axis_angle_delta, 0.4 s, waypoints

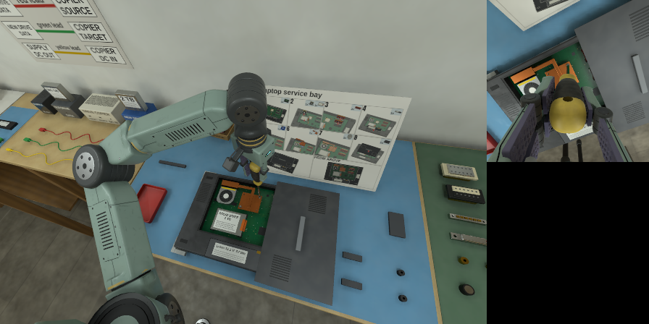R 621 -119 1061, 1 0 -100, -43 -90 -1, 31. Base. Camera 342 -226 1562, 50 25 -83, 28 -95 -12

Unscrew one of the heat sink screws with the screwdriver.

position: 0.0 0.1 -0.3; rotation: -0.02 0.00 1.00 30.3; gripper: 0.0
